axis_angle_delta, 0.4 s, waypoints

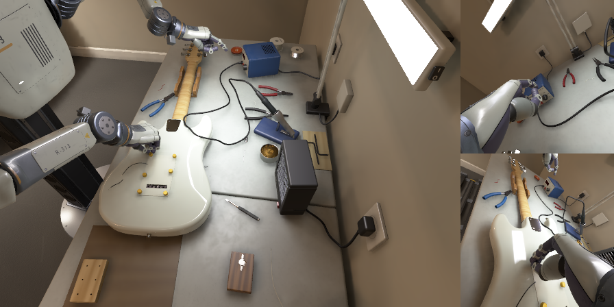R 396 -9 86, -1 0 -100, 38 92 -1, 0, tips 17 44 122, 23 52 125, 7 57 126, -10 43 56, -22 42 51. L 429 466 137, 32 19 -93, -79 -49 -37, 0, tips 33 -78 94, 29 -110 121, 5 -40 64, -10 -37 59, -22 -37 54. Base. Camera 791 -405 716, -19 58 -79, 95 31 0

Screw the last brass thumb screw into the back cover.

right position: 0.7 -0.4 -0.3; rotation: 0.00 -0.01 -1.00 48.6; thumb: 0.0 0.6 -0.2; index: -0.2 -0.7 -0.3; middle: -0.2 -0.9 -0.4; ring: -0.1 0.0 0.0; little: 0.0 0.0 0.0
left position: 0.1 -0.2 0.1; rotation: 0.86 0.50 0.05 0.2; thumb: 0.0 0.0 0.0; index: 0.0 0.0 0.0; middle: 0.0 0.0 0.0; ring: 0.0 0.0 0.0; little: 0.0 0.0 0.0
base: 0.0 0.0 0.0
